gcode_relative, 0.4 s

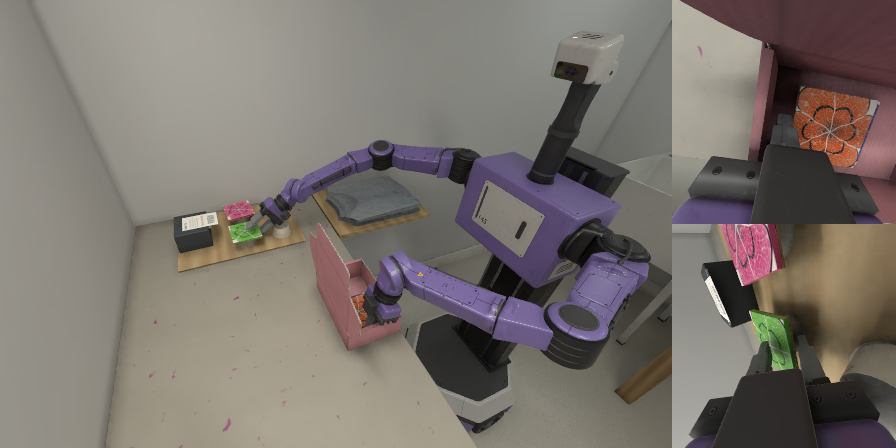R 776 -440 870, 81 2 -59, -59 0 -81, 38. L 569 57 838, 24 1 -97, 0 -100 -1, 0. Base. Camera 864 459 1562, -33 -72 -61, -92 39 3

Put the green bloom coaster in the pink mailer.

T1 G91 G1 X0.4 Y-0.1 Z-0.8 A0.1 B0.1 C-0.4 S27.8
